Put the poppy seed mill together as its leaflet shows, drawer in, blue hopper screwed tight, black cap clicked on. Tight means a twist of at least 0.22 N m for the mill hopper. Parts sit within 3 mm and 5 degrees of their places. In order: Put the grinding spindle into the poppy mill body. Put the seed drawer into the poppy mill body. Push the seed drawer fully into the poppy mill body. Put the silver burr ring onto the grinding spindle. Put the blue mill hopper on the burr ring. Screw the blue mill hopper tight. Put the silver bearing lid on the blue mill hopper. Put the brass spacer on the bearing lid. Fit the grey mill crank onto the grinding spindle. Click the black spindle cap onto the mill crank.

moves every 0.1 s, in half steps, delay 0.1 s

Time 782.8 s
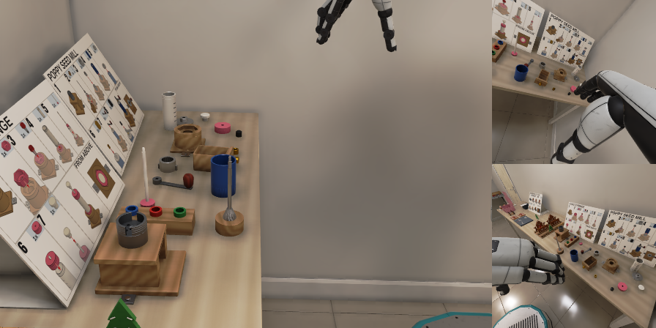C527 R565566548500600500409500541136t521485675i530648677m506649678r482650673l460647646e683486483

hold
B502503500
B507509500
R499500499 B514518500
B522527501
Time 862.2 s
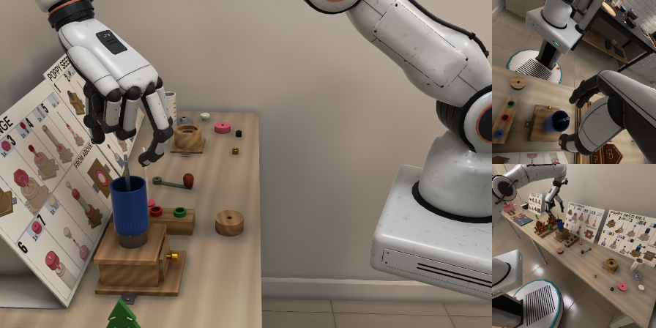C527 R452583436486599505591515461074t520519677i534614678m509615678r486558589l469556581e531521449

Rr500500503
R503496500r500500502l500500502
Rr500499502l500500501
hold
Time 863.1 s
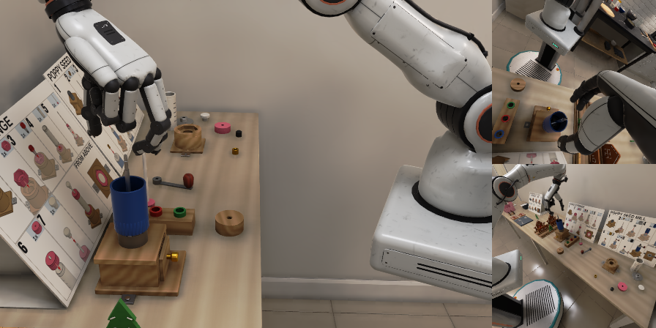C527 R452581436487599505591514461079t521511678i531625680m508598670r486557594l469555585e531522449

Rt500483496i493513496m502482460
Rt500490497
Rt500496499m500500493
hold
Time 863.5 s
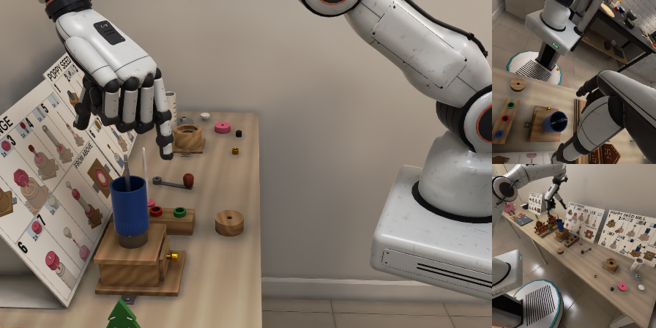C527 R452581436487599505591514461098t521486675i522648676m509561612r486557594l469555585e531522449

hold
hold
Rm500500499
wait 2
R505498503i500497501
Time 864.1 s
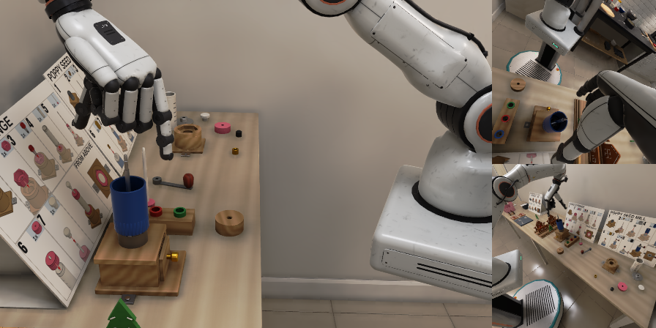C527 R452581436487599505591514461099t521484675i521648676m509562605r486557594l469555585e531522449

R513500518500496500500t500506501i500487502
R523502538500492500500t500511501i500482502
R533506567501486499500t500512501i500485501
R539512591500480497500t500513500i500488500
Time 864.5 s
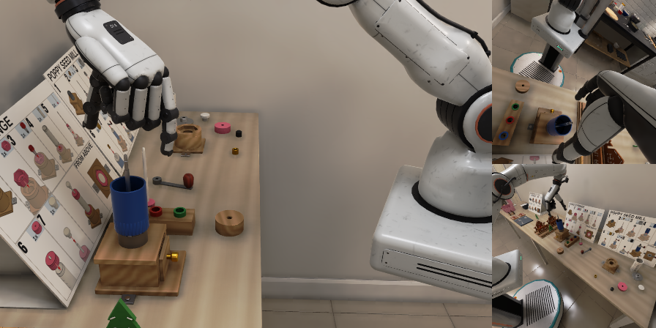C527 R455581441486599505593514465082t521493677i521632678m509562605r486557594l469555585e533518451

R538520608502474496500t500512500i500488500
R536524621503468495500t500512500i500489500
R531526622504464496500t500512500i500488497
R528528625504462496500t500511500i500488490
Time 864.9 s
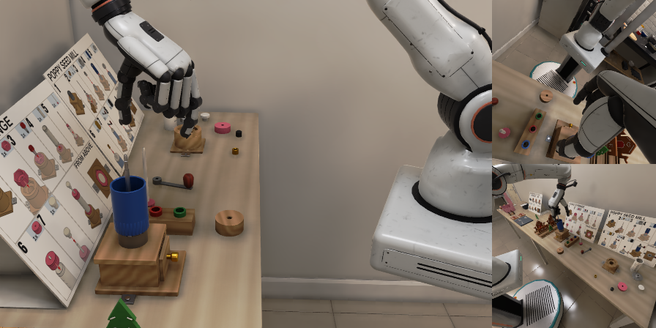C527 R462586465487599503598513486060t522509677i521618678m509562605r486557594l469555585e539511457

R525528627506458495500t500510499i501488482
R521530629509456495500t500509494i502491482
R517530627509454495500t500510486i501497491
R514530624507452496500t501509484i501499496
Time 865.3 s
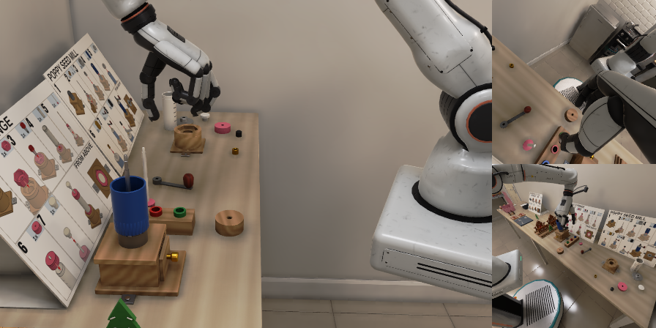C527 R467593492489599502598511518038t522523673i523601658m509562605r486557594l469555585e543508463

R511530627509450498500t500504490
R510530628510450499500t501504491i500499499
R508532627510450499500t499502500i500497499l501500499
R506532624508450500500t500500499i500500501l501500500
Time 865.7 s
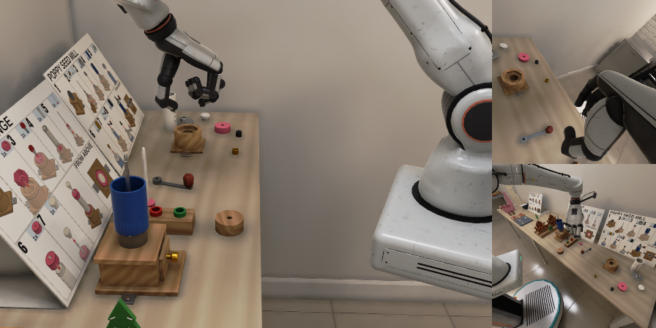C527 R469600519490599502584507553029t523531657i523601656m509562605r486557594l470555585e546506469

R502532622508448500500t500501501i500498500
R500532623510448502500t501501497i500501501
R497534626511450503500t501501497i500501500
R497532623510452505500t501501497
